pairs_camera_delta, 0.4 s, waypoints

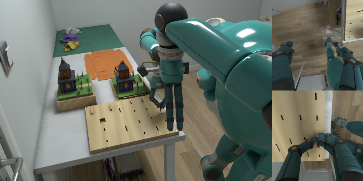R 109 61 1087, 7 88 47, 97 -17 17, 0, tips 0 -9 145, 12 8 146, -12 7 146. L 94 47 650, 7 87 48, 1 -48 88, 126, tips 0 75 145, 12 -74 147, -12 -74 147. Base. Camera 631, -7 -88 -48

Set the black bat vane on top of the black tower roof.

R: position x=-70 y=-121 z=+43 rotation rx=-0.1 ry=+0.5 rz=-0.8 thumb thumb_x=+0 thumb_y=+8 thumb_z=-4 index index_x=+0 index_y=-6 index_z=-2 middle middle_x=+0 middle_y=-7 middle_z=-3 | L: position x=+0 y=+0 z=+0 | base forward=+0 left=+0 turn_left=+0.0
